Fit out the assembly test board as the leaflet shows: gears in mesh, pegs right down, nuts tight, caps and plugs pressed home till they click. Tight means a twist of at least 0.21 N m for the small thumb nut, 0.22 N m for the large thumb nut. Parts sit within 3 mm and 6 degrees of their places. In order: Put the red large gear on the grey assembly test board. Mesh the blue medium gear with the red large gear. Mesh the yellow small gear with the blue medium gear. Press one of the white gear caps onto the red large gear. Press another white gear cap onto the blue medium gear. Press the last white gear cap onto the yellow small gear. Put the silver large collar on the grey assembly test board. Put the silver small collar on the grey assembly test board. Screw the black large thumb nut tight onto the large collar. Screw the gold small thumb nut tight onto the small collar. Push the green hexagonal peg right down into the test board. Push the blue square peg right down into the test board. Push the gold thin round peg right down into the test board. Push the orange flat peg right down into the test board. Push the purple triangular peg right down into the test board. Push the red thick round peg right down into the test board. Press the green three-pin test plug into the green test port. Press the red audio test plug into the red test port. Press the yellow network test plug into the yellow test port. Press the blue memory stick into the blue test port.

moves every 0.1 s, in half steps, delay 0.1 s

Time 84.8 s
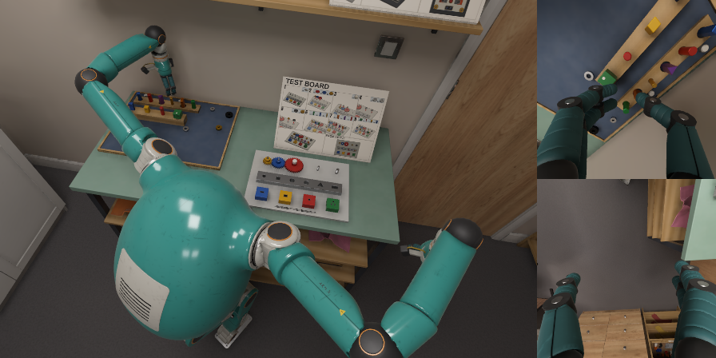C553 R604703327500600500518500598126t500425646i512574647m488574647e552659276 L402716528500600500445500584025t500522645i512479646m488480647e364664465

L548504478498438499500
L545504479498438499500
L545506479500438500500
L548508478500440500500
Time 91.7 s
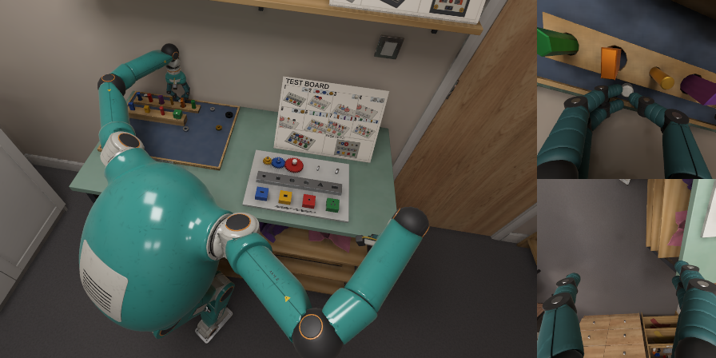C553 R578703334500600500517500598126t500425646i512574647m488574647e526659282 L403748556500600501400500491007t500512644i512487646m488489645e363689492

Li500504499
Lt500499500i500502499
Li500501500
Lt500501500i500499500
Lt500502500i500498500m500498500
Lt500504500i500497500m500496500
Lt500505500i500496500m500495500
Lt500507501i500495500m500495501
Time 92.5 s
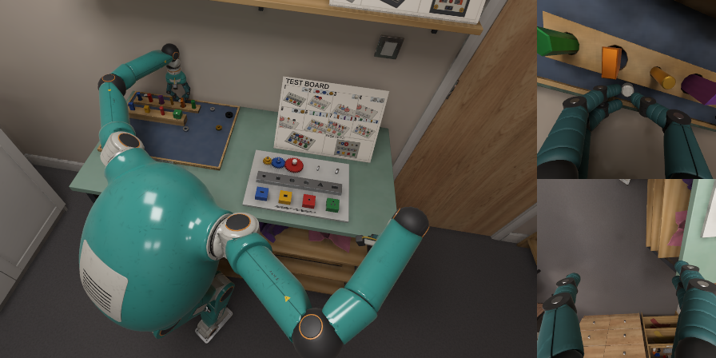C553 R578703334500600500517500598126t500425646i512574647m488574647e526659282 L403749556500600501400500491014t500516644i512484647m488485645e363689492

Li500496500m500495501
Lt500504501m500496501
Lm500497501
Li500499500
Lm500498501
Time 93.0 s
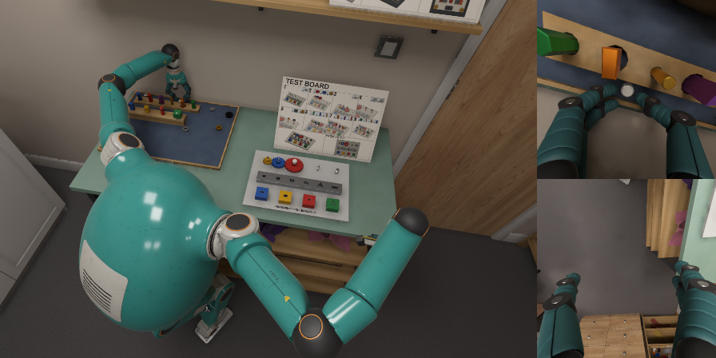C553 R578703334500600500517500598126t500425646i512574647m488574647e526659282 L403748556500600502400500491024t500521645i512480647m488481646e363689492

Lm500498501
Lm500497501
hold
Lm500497501
L499500497499500502500
hold
L499502497m500497501
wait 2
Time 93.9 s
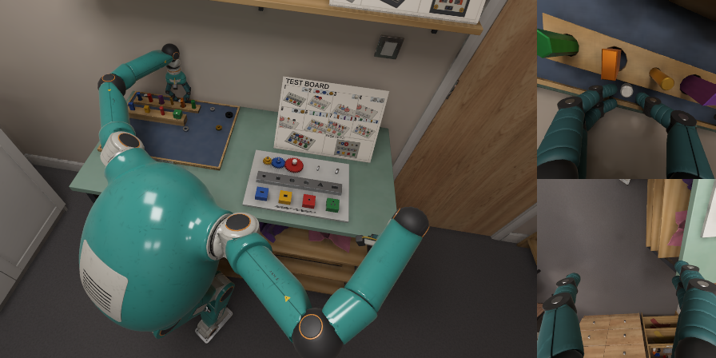C553 R578703334500600500517500598126t500425646i512574647m488574647e526659282 L403748555499600501400499491025t500521645i512479647m488479646e363689492

Lm500498501
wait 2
Lt500496500i500505500m500504500
Lm500505500
Lt500496500i500505500m500505500
Lt500497500i500503500m500506500
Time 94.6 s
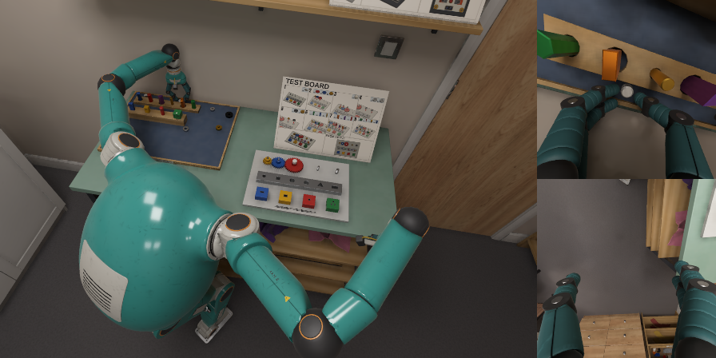C553 R578703334500600500517500598126t500425646i512574647m488574647e526659282 L404748555500600501400500491019t500518645i512483647m488481647e363689492

Lt500497499i500503499m500503499
Lt500493498i500505498m500506498
Lt500490496i500508497m500509497
Lt500494498i500505498m500505498
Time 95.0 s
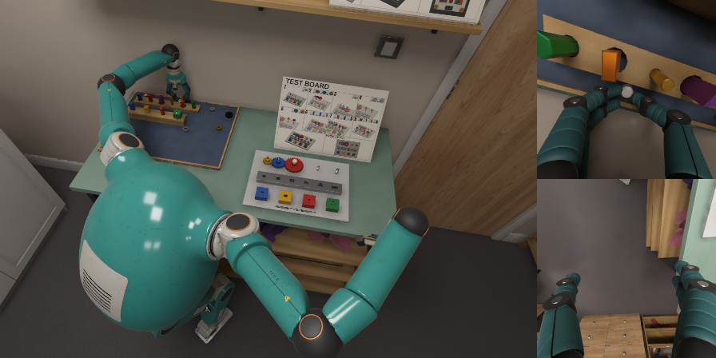C553 R578703334500600500517500598126t500425646i512574647m488574647e526659282 L403748555499600501400500491010t500513644i512486646m488486646e363689492

Lt500499500i500504499m500501500
L498502504
L497502505i500505499
Lt500499500
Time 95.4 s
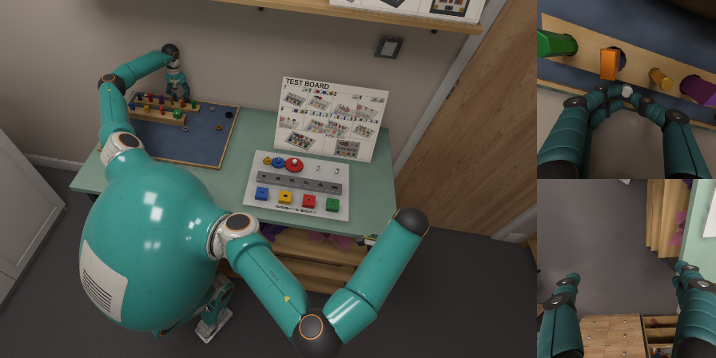C553 R578703334500600500517500598126t500425646i512574647m488574647e526659282 L403748556499600501400499491008t500512644i512486646m488489645e363689492

Lt500498500
Li500504499
hold
Lt500499499i500502499
